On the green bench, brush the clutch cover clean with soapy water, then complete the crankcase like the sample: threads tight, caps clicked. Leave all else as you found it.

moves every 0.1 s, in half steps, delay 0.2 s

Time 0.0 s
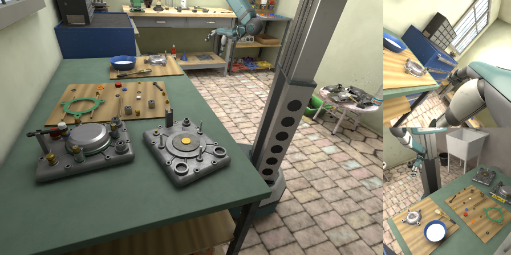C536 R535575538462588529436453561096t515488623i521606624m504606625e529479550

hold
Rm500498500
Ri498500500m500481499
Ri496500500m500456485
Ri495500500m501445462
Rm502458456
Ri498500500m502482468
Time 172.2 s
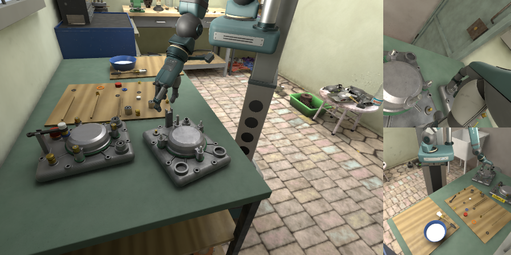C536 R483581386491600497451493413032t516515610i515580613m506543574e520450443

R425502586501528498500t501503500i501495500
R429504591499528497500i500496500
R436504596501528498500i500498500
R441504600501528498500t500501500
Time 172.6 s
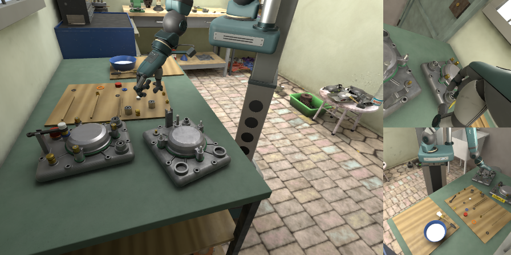C536 R468581403492600498435493424018t517524607i517570608m506543574e512449451

R444502601500528500500t499501499i500497499
R446502602500528500500t500502500i500499500
R452502604501528498500
R458504606499528497500t500501500i500501500
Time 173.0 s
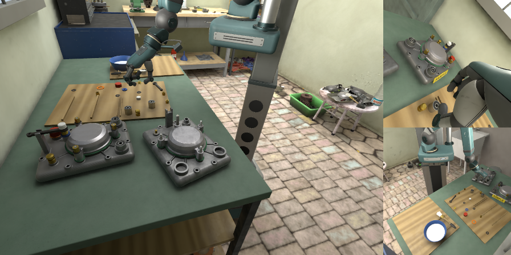C536 R457582423493600499421494439016t517524606i517567608m506543574e505448460

R464504610499530497500
R470502613498530499500
R474504614499530497500
R477508611501528498500
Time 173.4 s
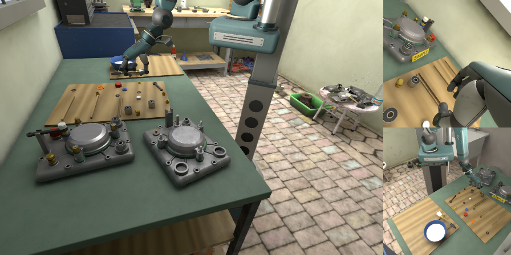C536 R449583444495600499410495456015t517526606i517568608m506543574e500447470

R481528600501526498500
R485554584500522500500
R489576554500514500500
R494588528500506500500
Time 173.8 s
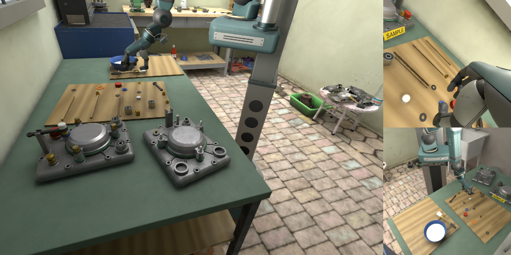C536 R445587464496600499403496475015t517526606i517568608m506543574e495448480

R498576510
R501556504
R501528503
hold
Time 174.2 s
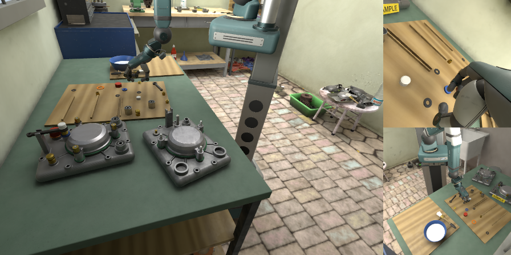C536 R444603469496600499402496479015t517526606i517568608m506543574e483462481

R500500500500500500500
R500500500
hold
R501508496
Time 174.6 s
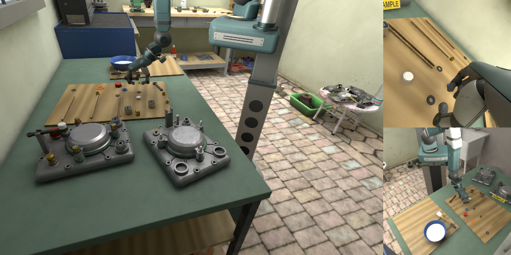C536 R444605469496600499402496479015t517526606i517568608m506543574e481466481

R502520490500498500500
R503530486500496500500
R502534488
R503532492
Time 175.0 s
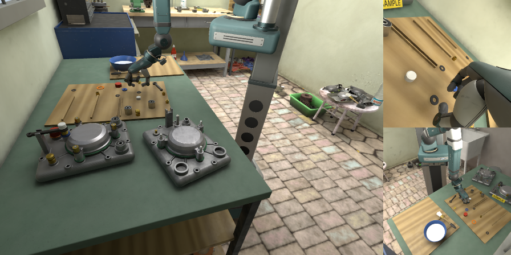C536 R445608468496600499402496478015t517526606i517568608m506543574e480468480

R501524496
R501514498
hold
hold
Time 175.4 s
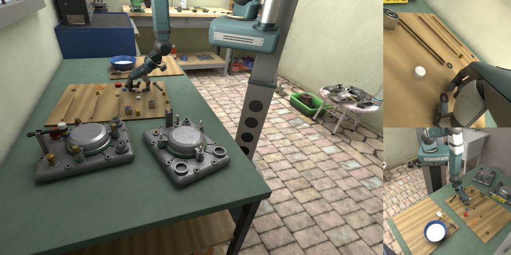C536 R445614467496600499403496477015t517526606i517568608m506543574e478474478

hold
Rt501504501i501495500
hold
Ri500495500
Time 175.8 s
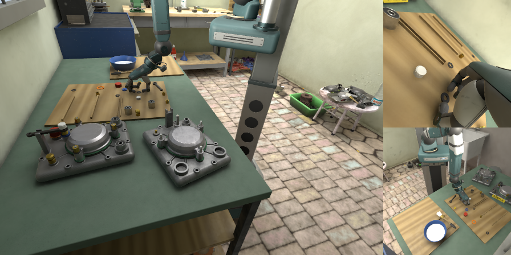C536 R445614467496600499403496477015t517526606i517568608m506543574e478474478

Rt500503500i500495500
Ri500495500
Ri501495500
Rt501503500i501495500
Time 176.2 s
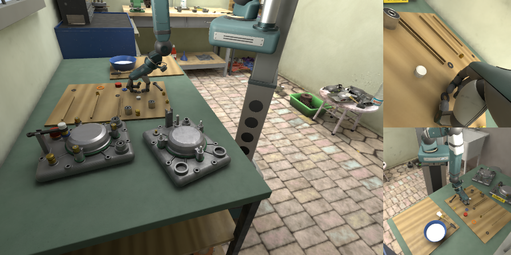C536 R445614467496600499403496477007t517530606i518562608m506543574e478474478

Rt501500500i500499499
Rt500502499i500497498m500501498
Rm501500497
R500500500t501503499i501496498m501500497
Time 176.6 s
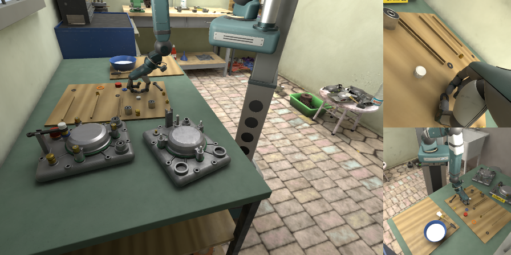C536 R445614467496600499403496477006t517531606i518560608m506543574e478474478

R500492500i501495498m500500497
R500484500m500500497
R500478500
R500476500t499503498m500500497
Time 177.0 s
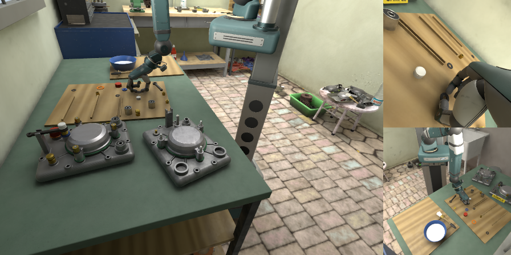C536 R445613467496600499403496477006t518531607i518560608m506543570e478474478

R500476500
R502482501m500500497
hold
hold
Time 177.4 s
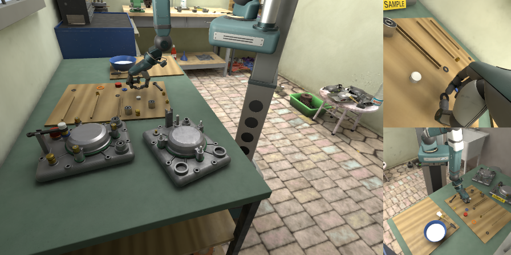C536 R445608467496600499403496477006t518531607i518560608m506544567e480469479

Rm500501499
hold
R500494500t500504497i501494497
R500480500t500506496i501492496m500501499
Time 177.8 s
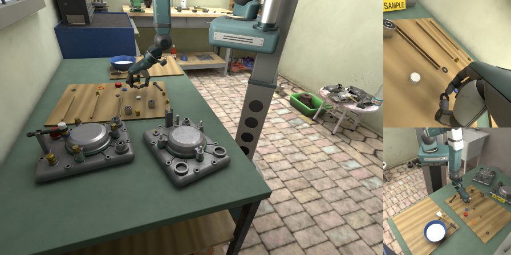C536 R445607467496600499403496477006t518531607i518560608m506544565e480468479

R500456500t500507496
R500428500
R500408494500498500500m500500499
R503404480500494500500
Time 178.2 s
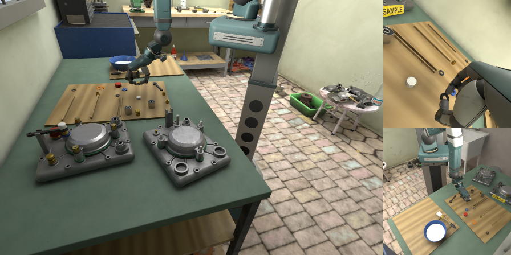C536 R445601467496600499403496477006t518531607i518560608m506545564e483464479

R507420456500488500500
R513454424500482500500
R516484402500476500500
R518498390501474498500
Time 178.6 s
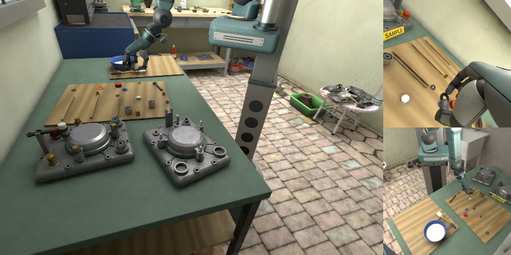C536 R446584461495600499404495472006t517531607i518560608m506545563e495448480

R519500388501474498500
R521500389500474500500
R527500391497476501500
R535500391498476499500
